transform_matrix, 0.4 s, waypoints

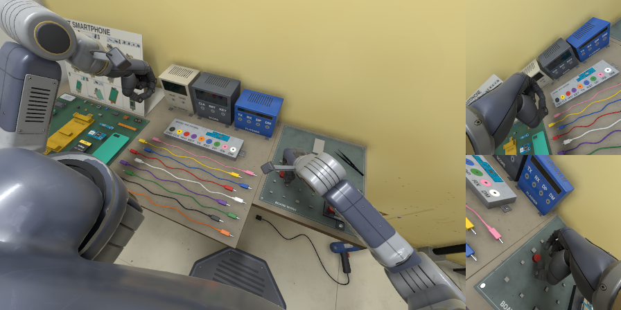R 441 -19 28, 2 1 -100, 95 31 2, 14, tips 18 27 106, 17 68 108, 7 43 74, -10 40 66, -21 39 59. L 390 393 236, 0 0 -100, -100 0 0, 0, tips 16 -42 104, 19 -52 106, 7 -44 63, -10 -43 56, -22 -42 51. Base. Camera 99 28 566, 52 21 -83, 37 -93 0
right matrix: -0.306 0.952 0.022 0.441 0.952 0.306 0.008 -0.019 0.000 0.024 -1.000 0.028; gripper: 0.014; thumb: 0.018 0.027 0.106; index: 0.017 0.068 0.108; middle: 0.007 0.043 0.074; ring: -0.010 0.040 0.066; little: -0.021 0.039 0.059
left matrix: -0.004 -1.000 0.001 0.390 -1.000 0.004 0.000 0.393 0.000 -0.001 -1.000 0.236; gripper: 0.000; thumb: 0.016 -0.042 0.104; index: 0.019 -0.052 0.106; middle: 0.007 -0.044 0.063; ring: -0.010 -0.043 0.056; little: -0.022 -0.042 0.051
base: 0.000 0.000 0.000

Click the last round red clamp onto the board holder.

right matrix: -0.309 0.951 0.022 0.441 0.951 0.309 0.007 -0.019 0.000 0.023 -1.000 0.025; thumb: 0.017 0.026 0.106; index: 0.017 0.067 0.108; middle: 0.007 0.043 0.073; ring: -0.010 0.040 0.065; little: -0.021 0.039 0.060
left matrix: -0.004 -1.000 0.001 0.390 -1.000 0.004 0.000 0.394 0.000 -0.001 -1.000 0.236; thumb: 0.017 -0.038 0.105; index: 0.020 -0.055 0.108; middle: 0.007 -0.045 0.063; little: -0.021 -0.042 0.051
